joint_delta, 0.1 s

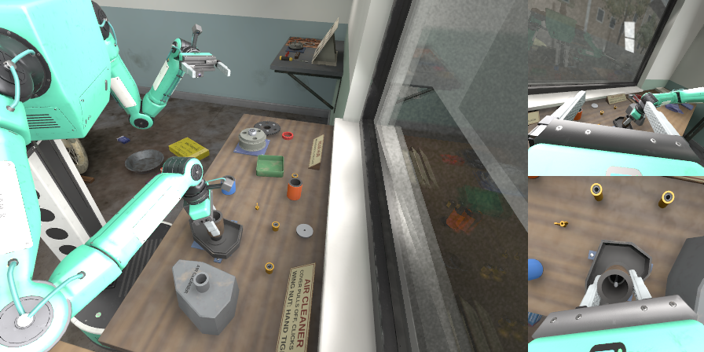R joints 24 55 -55 128 -145 84 62, 429 -251 807, 27 -1 -96, 0 -100 1, 49. L joints 5 17 1 139 -103 67 -20, 449 105 1117, 44 -90 -7, -89 -44 14, 110. Torso joints 673. Camera 478 -768 1414, 13 75 -64, 99 -15 2

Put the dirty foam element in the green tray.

R518506508522523524505490
